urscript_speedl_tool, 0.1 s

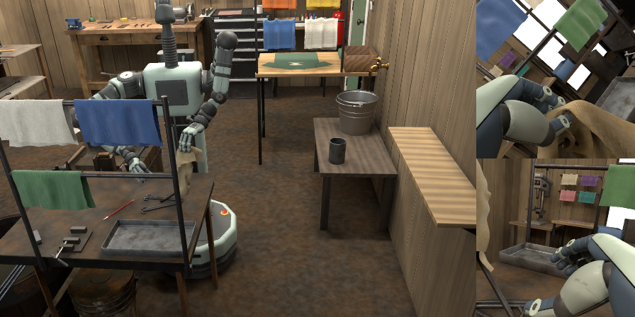R -425 894 1524, 71 58 -39, -15 -41 -90, 54, tips 13 6 105, 17 73 106, 3 73 105, -10 74 102. L -245 741 1467, -27 88 -39, 37 47 80, 0, tips 17 -38 102, 22 -49 106, 4 -49 105, -11 -43 103. Base. Camera 1724, -2 47 88, 100 4 0

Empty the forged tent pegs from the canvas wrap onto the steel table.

speedl(in_tool([0.021, -0.001, 0.021, -0.18, 0.25, 0.50]), a=5) # right
rq_move(99) # right
set_thumb([0.000, 0.046, 0.000]) # right
set_index([0.000, -0.016, 0.000]) # right
set_middle([0.000, -0.024, 0.000]) # right
set_ring([0.000, 0.000, 0.000]) # right
speedl(in_tool([-0.001, -0.004, -0.012, 0.06, 0.01, 0.01]), a=5) # left
rq_move(254) # left
set_thumb([0.000, 0.000, 0.000]) # left
set_index([0.000, 0.000, 0.000]) # left
set_middle([0.000, 0.000, 0.000]) # left
set_ring([0.000, 0.000, 0.000]) # left
set_base([0.000, 0.000, 0.00])
